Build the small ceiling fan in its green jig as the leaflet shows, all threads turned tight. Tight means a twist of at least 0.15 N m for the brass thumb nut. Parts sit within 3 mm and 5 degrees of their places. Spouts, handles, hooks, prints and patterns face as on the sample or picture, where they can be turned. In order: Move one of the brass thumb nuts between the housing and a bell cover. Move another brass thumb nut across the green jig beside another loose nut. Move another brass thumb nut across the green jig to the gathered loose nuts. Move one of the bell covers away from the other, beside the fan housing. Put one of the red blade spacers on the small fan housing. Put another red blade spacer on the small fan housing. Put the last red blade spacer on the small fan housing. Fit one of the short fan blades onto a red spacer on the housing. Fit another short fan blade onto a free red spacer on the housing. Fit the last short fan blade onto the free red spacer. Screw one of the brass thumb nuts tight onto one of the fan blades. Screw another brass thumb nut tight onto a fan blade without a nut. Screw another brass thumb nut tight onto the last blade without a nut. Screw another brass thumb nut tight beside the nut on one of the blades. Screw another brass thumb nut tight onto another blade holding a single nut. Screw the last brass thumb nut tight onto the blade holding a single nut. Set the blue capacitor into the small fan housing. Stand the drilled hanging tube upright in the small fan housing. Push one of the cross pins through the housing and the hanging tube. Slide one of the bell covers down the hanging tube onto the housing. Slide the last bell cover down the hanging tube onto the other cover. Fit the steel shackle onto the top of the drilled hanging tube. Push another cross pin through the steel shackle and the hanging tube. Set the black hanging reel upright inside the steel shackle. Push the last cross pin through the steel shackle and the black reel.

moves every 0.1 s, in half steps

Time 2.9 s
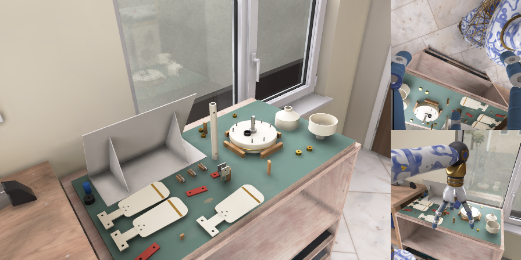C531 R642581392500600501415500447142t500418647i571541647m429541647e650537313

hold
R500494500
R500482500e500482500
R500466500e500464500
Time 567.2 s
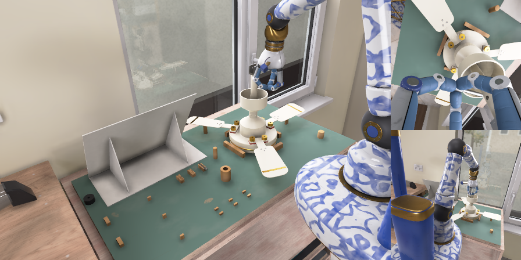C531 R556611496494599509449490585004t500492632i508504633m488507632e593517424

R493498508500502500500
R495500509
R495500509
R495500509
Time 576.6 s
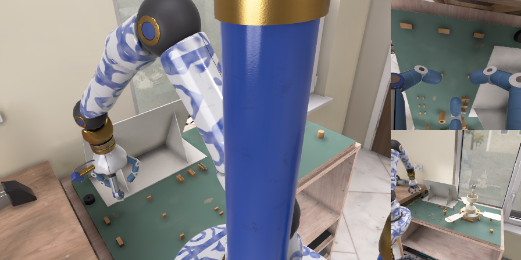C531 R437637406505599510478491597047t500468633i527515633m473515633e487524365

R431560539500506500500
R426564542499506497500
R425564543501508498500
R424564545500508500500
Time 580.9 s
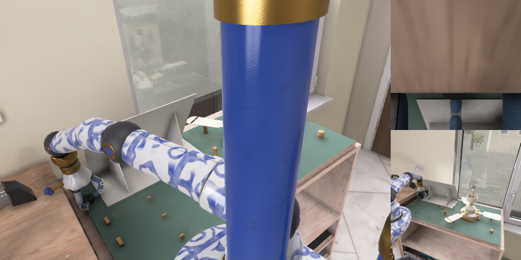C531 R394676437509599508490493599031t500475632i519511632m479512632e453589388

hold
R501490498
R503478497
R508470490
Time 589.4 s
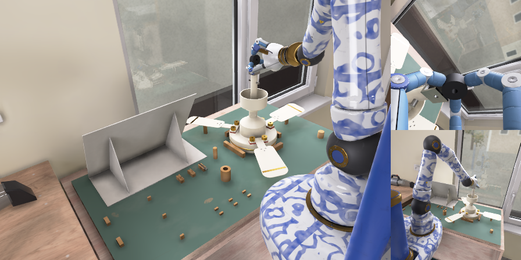C531 R546589512450530581565452558031t500475632i520510632m479511632e570515401

R496502505
R496502505
hold
R499500504
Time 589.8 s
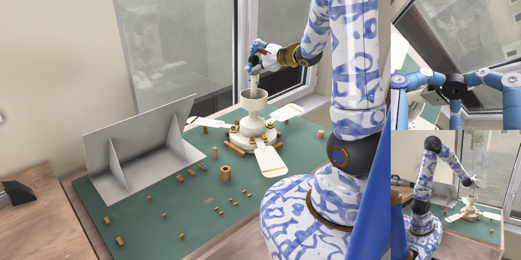C531 R545589513450530581565452558031t500475632i520510632m479511632e569516402

R498500506
R496502505
R497502501502500501500
R500502500505500504500
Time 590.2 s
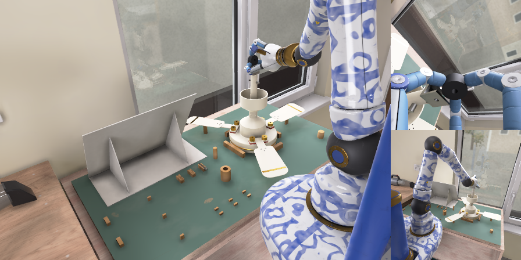C531 R545590514450530581565452558031t500475632i520510632m479511632e569516403

R501506498509500506500
R501508496512500509500
R503510497513500510500
R503510497513500510500
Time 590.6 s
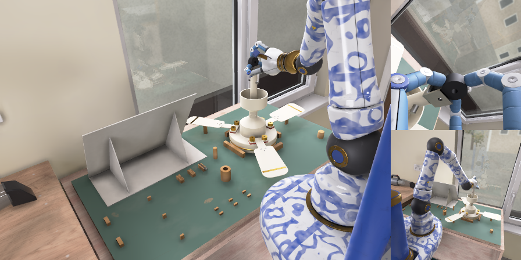C531 R545591513448520583568451554031t500475632i520510632m479511632e567518408

R503512497513500510500
R503512497513500510500
R503512499512500509500
R503512499510500506500
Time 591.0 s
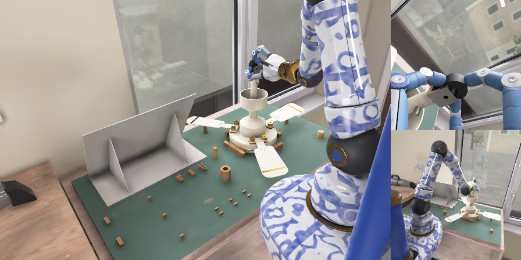C531 R546593513447509585571451550031t500475632i520510632m479511632e565521415

R501510496507500505500
R501510496505500504500
R501510498
R500510500
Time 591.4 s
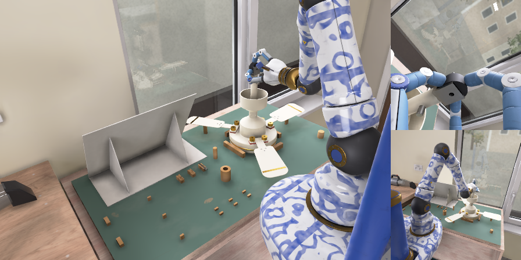C531 R546595512447505585573451548031t500475632i520510632m479511632e563523419

R500508500
R500506500
hold
R500500500t500506497i494497497m505494497
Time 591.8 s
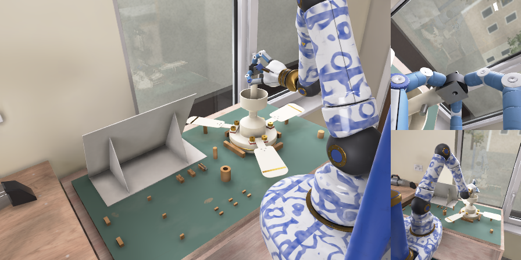C531 R546596512447504585573451548031t500475632i520510632m480512632e563524420

Rm506493497
hold
hold
hold
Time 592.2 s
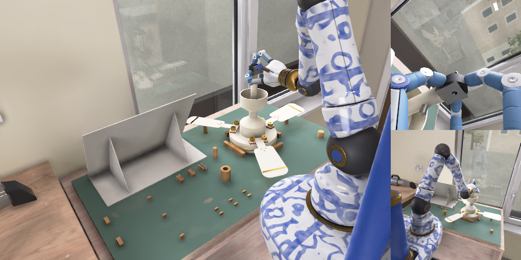C531 R546596512447505585573451548031t500475632i520511632m480512633e563524420

hold
Rt500504498i495498498m504495497
Rt500501499i498499499m502498499
Rt500499500i501500500m499500500
Rt500499500i501501500m499501500
Rt500498500i502501500m498501500
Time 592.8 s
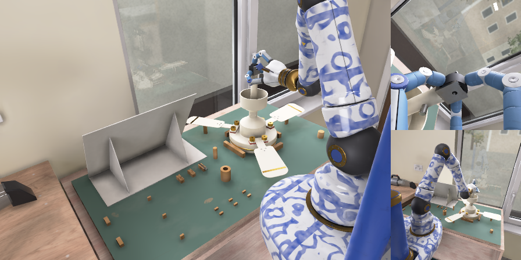C531 R546596512447505585573451548034t500474632i521511633m479513633e563524420

Rt500498500i502501500m498501500
Rt500494500i506503500m494502500
Rt500490504i508505503m491504503
Rt500493504m493503503
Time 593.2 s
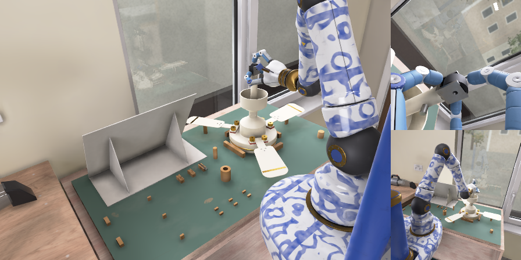C531 R546596512447505585573451548042t500470632i525513633m475514633e563524420

Rt500498501m496502502
hold
Ri500501500
Ri500501500
hold
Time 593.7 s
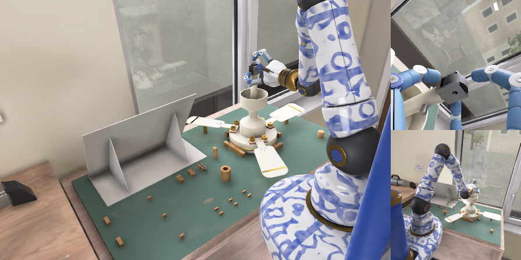C531 R546596512447505585573451548052t500466634i530517636m470517636e563524420

Rt500499501
R501498498
R509492488
R516488476500498500500t500502499i498499497m502499497
R514490469496494500500t500502499i499499499m502499499
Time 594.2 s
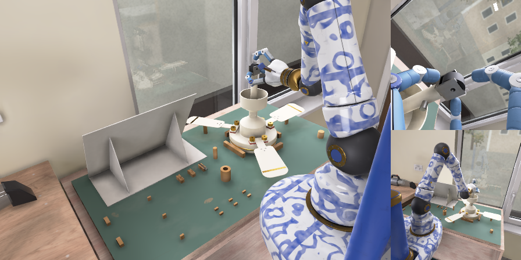C531 R547595510447505585573451548052t500466635i529517635m470517635e564523418

R504494467491486501500t500504499i496497499m505498499
R484504464487478501500t500504499i497498499m504498499
R469514458482472502500i497498498
R455526450478470500500t500502499
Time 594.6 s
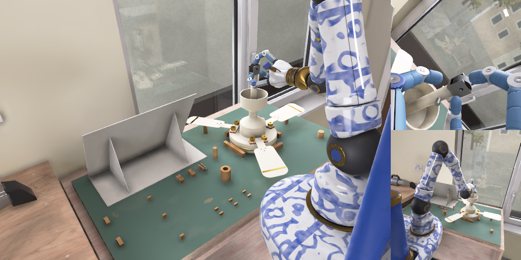C531 R545596501436512576565457562043t500470633i526515633m475515633e567520414

R447532445477468497500i495498499m504497499
R443538439478468496500t500501499
R441542432477470493500t500504500i496498500m505497500
R442544430478472491500t500506500i497498500
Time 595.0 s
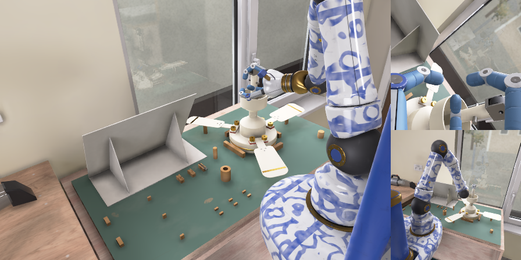C531 R534603490423523559551466579037t500471633i522513632m478512633e567520413

R443546426477470489500i496498500m504498500
R450548426477472487500t500504500i496498500
R453550423478472485500t500503500i497498500m503498500
R457550423479472483500t500503500m502499500
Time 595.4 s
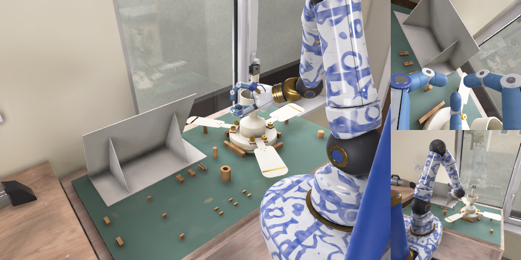C531 R522614473415538538531476592027t500477633i518511632m482510633e565519411

R463548425478474480500t500500499i499499499m502499499
R467548431480474479500t500502498i495497498m505497497
R473546438481476477500t500500499i499500500m501500500
R477546448482476474500t500503499i497498499m503498499
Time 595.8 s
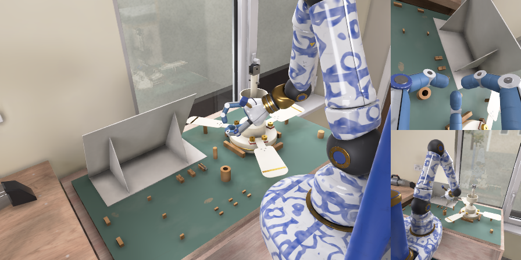C531 R514626456418556512508489599020t500480631i515508631m486508631e561519410

R480544453485476473500t500501501i502501501m498501501
R484544459488478471500m498501501
R487542467488478471500
R491542473490478470500
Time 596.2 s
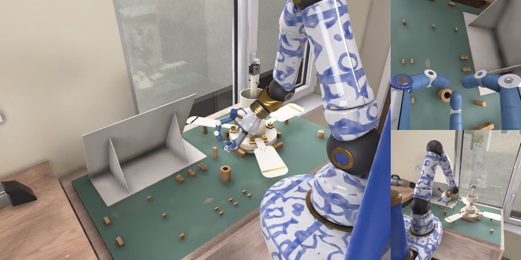C531 R510636446430572493490500599021t500481632i516509632m484509632e556521410

R495540481493478469500
R496538488495480468500
R496538494498480467500
R495536502502480468500
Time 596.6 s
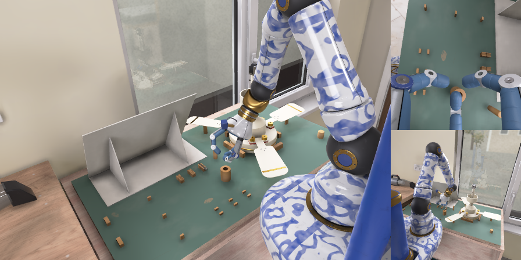C531 R510644443448583482477506597022t500481632i516509632m484509632e549524411

R494534510504480469500
R492532520508480469500
R486532529512480470500e438530493
R480530539517480472500
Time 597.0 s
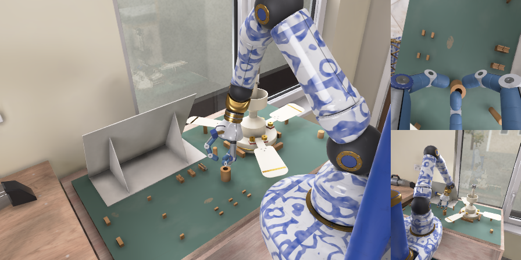C531 R509652446471594479465510593022t500481632i516509632m484509632e537529411

R473526545518480475500
R466522553521480478500
R462520554522480483500
R462518547522482487500
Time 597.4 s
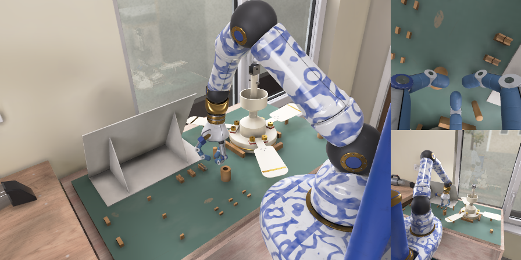C531 R502658458492599491451504587022t500481632i516509632m484509632e525537410

R466518538523484492500
R474518526519486497500
R483518515513490499500
R491522507
